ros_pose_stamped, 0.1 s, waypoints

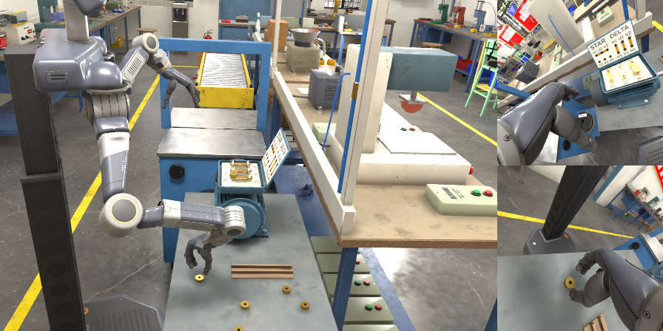R 298 -342 796, 0 -1 -100, -49 87 -1, 38, tips 15 20 124, 23 73 125, 7 73 125, -10 40 66, -21 39 59. L 351 88 1182, 0 0 -100, -100 0 0, 96, tips 15 12 123, 21 -106 124, 4 -106 125, -13 -107 122, -28 -104 102. Base. Camera 10 -1350 1631, 36 83 -42, 93 -37 5
right_pose: {position: {x: 0.2980, y: -0.3423, z: 0.7956}, orientation: {x: 0.255, y: -0.967, z: 0.004, w: 0.001}}
right_gripper: {position: 0.0384}
right_thumb: {thumb_x: 0.0152, thumb_y: 0.0199, thumb_z: 0.1242}
right_index: {index_x: 0.0234, index_y: 0.0732, index_z: 0.1250}
right_middle: {middle_x: 0.0066, middle_y: 0.0734, middle_z: 0.1255}
right_ring: {ring_x: -0.0099, ring_y: 0.0403, ring_z: 0.0659}
right_little: {little_x: -0.0212, little_y: 0.0393, little_z: 0.0593}
left_pose: {position: {x: 0.3512, y: 0.0879, z: 1.1819}, orientation: {x: 0.707, y: -0.707, z: -0.001, w: 0.000}}
left_gripper: {position: 0.0960}
left_thumb: {thumb_x: 0.0150, thumb_y: 0.0120, thumb_z: 0.1231}
left_index: {index_x: 0.0211, index_y: -0.1056, index_z: 0.1242}
left_middle: {middle_x: 0.0040, middle_y: -0.1062, middle_z: 0.1253}
left_ring: {ring_x: -0.0126, ring_y: -0.1069, ring_z: 0.1215}
left_little: {little_x: -0.0282, little_y: -0.1043, little_z: 0.1022}
base: {forward: 0.0000, left: 0.0000, turn_left: 0.000}

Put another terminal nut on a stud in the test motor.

right_pose: {position: {x: 0.2975, y: -0.3410, z: 0.7756}, orientation: {x: 0.253, y: -0.967, z: 0.005, w: 0.000}}
right_gripper: {position: 0.0397}
right_thumb: {thumb_x: 0.0145, thumb_y: 0.0196, thumb_z: 0.1242}
right_index: {index_x: 0.0244, index_y: 0.0743, index_z: 0.1249}
right_middle: {middle_x: 0.0066, middle_y: 0.0738, middle_z: 0.1254}
right_ring: {ring_x: -0.0099, ring_y: 0.0405, ring_z: 0.0658}
right_little: {little_x: -0.0210, little_y: 0.0393, little_z: 0.0594}
left_pose: {position: {x: 0.3513, y: 0.0878, z: 1.1818}, orientation: {x: 0.707, y: -0.707, z: -0.001, w: 0.000}}
base: {forward: -0.0001, left: 0.0002, turn_left: 0.000}
